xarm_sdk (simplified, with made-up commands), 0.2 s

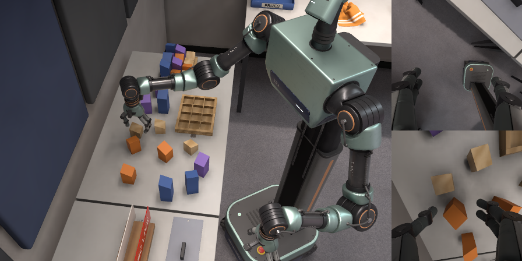R 582 -393 119, 0 0 -100, -73 68 0, 73, tips 0 -46 146, 12 45 147, -12 45 147. L 404 341 167, 0 0 -100, 0 -100 0, 126, tips 0 75 145, 12 -74 147, -12 -74 147. Base. Camera 806 681 1365, -28 -58 -77, -90 43 0
right.set_servo_cartesian([581.9, -393.2, 118.5, 179.9, 0.2, -133.1])
right.set_gripper_position(494)
right.move_thumb(0.0, -45.7, 145.7)
right.move_index(11.5, 44.7, 146.5)
right.move_middle(-11.5, 44.7, 146.5)
left.set_servo_cartesian([403.6, 341.1, 167.1, 179.9, 0.1, 0.0])
left.set_gripper_position(850)
left.move_thumb(0.0, 75.1, 145.4)
left.move_index(11.5, -74.1, 146.5)
left.move_middle(-11.5, -74.1, 146.5)
base.move(0.0, 0.0, 0.0)

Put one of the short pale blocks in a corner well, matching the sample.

right.set_servo_cartesian([577.6, -433.5, 112.0, 179.8, 0.1, -127.6])
right.move_thumb(0.0, -46.4, 145.7)
right.move_index(11.5, 44.5, 146.5)
right.move_middle(-11.5, 44.5, 146.5)
left.set_servo_cartesian([403.5, 341.1, 167.2, 179.9, 0.1, 0.0])
base.move(-0.2, 0.0, 0.0)
